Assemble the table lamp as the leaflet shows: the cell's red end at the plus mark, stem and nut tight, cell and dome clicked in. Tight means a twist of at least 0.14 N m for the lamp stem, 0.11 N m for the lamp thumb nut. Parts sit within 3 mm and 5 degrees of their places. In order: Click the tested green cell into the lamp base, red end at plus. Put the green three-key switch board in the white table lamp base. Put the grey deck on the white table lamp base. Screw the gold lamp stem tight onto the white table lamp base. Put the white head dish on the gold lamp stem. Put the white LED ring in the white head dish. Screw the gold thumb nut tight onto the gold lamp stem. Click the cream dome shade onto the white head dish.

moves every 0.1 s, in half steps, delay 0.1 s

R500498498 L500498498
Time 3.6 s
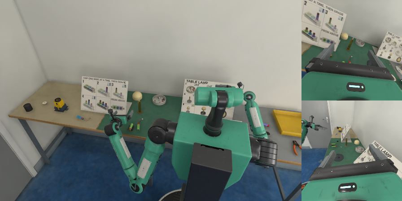C539 R609701517409512540536473589110e681762434 L452727497523522595596481481110e479785398

R500494498 L500494498
R502484498e500484500 L500484498e500486500
R502468496e500470498 L500468496e504470500
R502454496e500458500 L502456496e500458500
R500446496e502452506 L502446496e490456503
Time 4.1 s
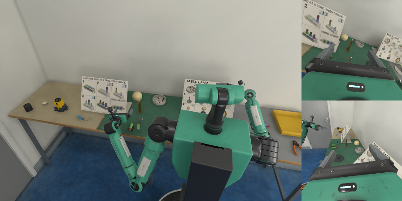C539 R609696517409512540536473589110e681759434 L452723497523522595596481481110e479782398

R500448498e502452506 L500446498e490456503
R500454498e500456502 L500454500e496456502
R500460498e498460500 L500460498e502460500
R500458498e498460500 L500458496e502460500
R500456498e500458500 L500456496e500458502
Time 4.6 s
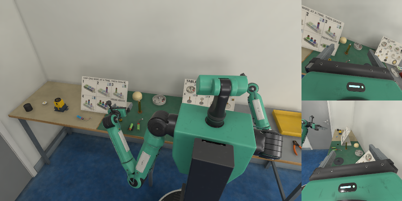C539 R609683517409512540536473589110e681745435 L452709497523522595596481481110e478768398

R500456496e500458500 L500456498e500458502
R502458496e500458500 L500456498e500458502
R502458498e500460500 L500456498e500458500
R502464498e498462498 L500464498e506460498
R500474496e496470494 L500476498e514468497
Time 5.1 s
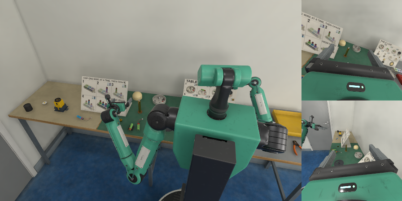C539 R609673517409512540536473589110e681736435 L452699497523522595596481481110e478759398

hold
L502496496
hold
hold
R500496498
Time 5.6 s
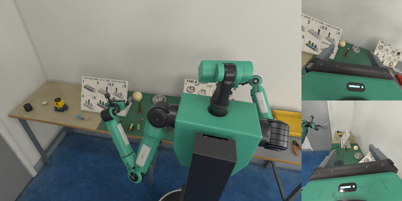C539 R609671517409512540536473589110e681732434 L452697497523522595596481481110e479755398

B500501501
B501506504
B501515510
B502526518
B502536524
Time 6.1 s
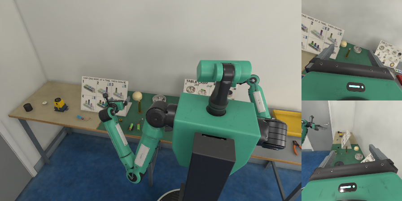C539 R601671520408511538534473590110e674732439 L445697495520522596597482484110e473755397

B503544530
B503551535
B503558540
B503564544
B504567546
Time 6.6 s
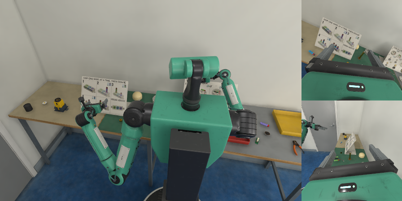C539 R561671531404511527523473594110e647732457 L408697488508522597598481496110e452755395

B504569547
B503570548
B503569548
B503567546
B503564544
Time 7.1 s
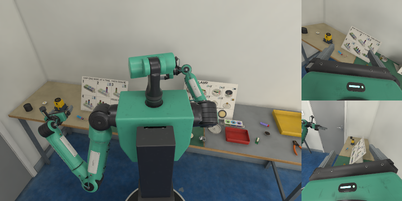C539 R493671538401512508504473596110e589732484 L352697467490522597597481514110e411755383

B503558540
B503551536
B503543530
B503535524
B502526518
